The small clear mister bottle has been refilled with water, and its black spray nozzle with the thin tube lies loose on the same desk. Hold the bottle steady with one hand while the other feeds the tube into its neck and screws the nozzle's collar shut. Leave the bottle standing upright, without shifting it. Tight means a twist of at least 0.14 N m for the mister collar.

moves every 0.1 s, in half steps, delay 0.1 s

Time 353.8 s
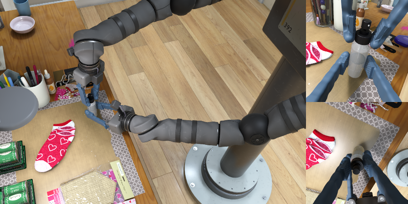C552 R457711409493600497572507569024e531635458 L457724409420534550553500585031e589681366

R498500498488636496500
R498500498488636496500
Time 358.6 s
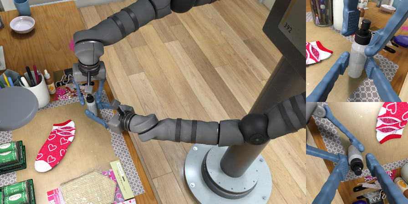C552 R457711409493600496407492463037e530632458 L457724410420534550553500585031e589681366

R500500500504446502500
hold
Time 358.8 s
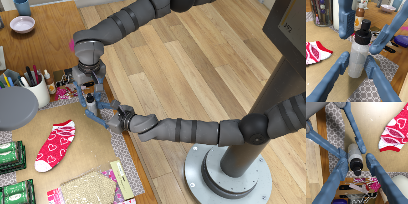C552 R457711409492600496423492437037e530632459 L457724410420534550553500585031e589681366

hold
hold
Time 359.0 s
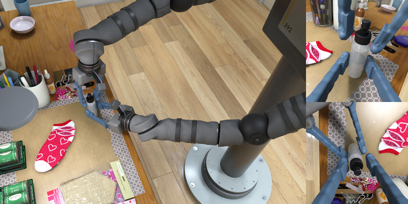C552 R457711409493600496425492435037e530632458 L457724410420534550553500585031e589681366

hold
R500500500500500500484
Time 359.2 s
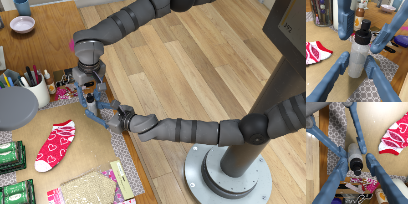C552 R457711409493600496425492435037e530632458 L457724410420534550553500585031e589681366

hold
hold
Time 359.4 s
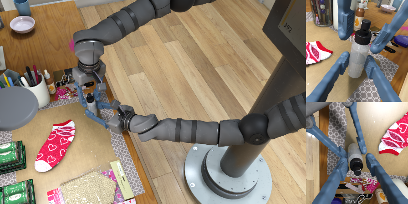C552 R457711409493600496425492435037e530632458 L457724410420534550553500585031e589681366

hold
R498498500500500500494
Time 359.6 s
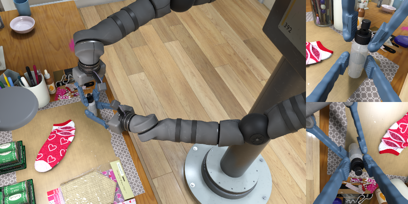C552 R457711409493600496425492435025e530632458 L457724410420534550553500585031e589681366

R498498500498526500500
R498500500494568498500
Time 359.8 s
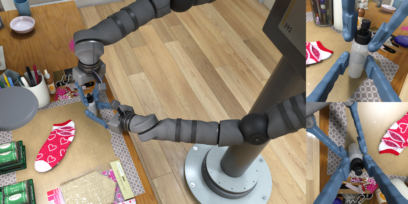C552 R457711409493600496423492437024e530632458 L457724410420534550553500585031e589681366

R498500500492604496500
R500500498490626496500
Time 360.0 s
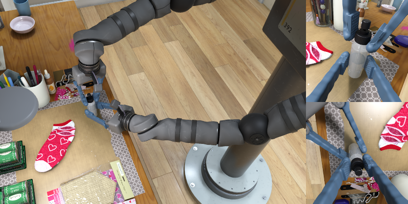C552 R457711409493600496409492459024e530632457 L457724410420534550553501585031e589681366

R498500498490632496500
R498500500488636498500
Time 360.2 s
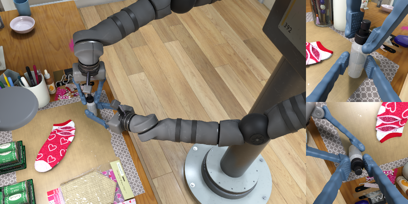C552 R457711409493600497400493494024e531632457 L457724410420534550553500585031e589681366

R498500500488636498500
R498500500488636496500
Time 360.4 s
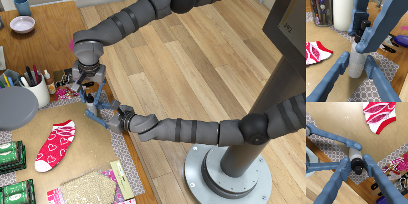C552 R457711409493600496405494532024e530633458 L457724410420534550553500585031e589681366

R498500500488636496500
R500500498490636496500
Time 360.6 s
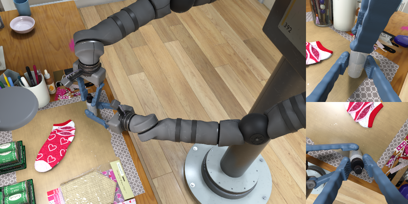C552 R457711409492600496418496557024e530633459 L457724410420534550553500585031e589681366

R502500498490636494500
R502500498488638494500
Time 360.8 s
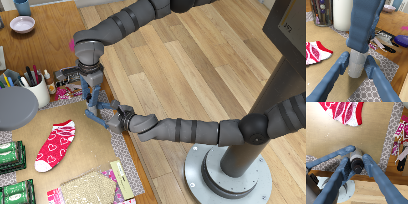C552 R457711409492600497453499588024e530633458 L457724410420534550553500585031e589681366

R502500498488638494500
R502500498488636494500
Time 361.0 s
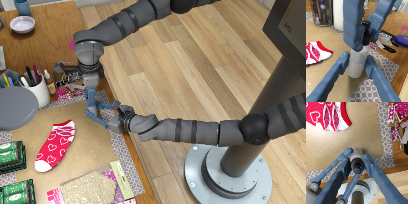C552 R457711409492600497490502599024e530633458 L457724410420534550553500585031e589681366

R502500498488636496500
R502500496488636496500
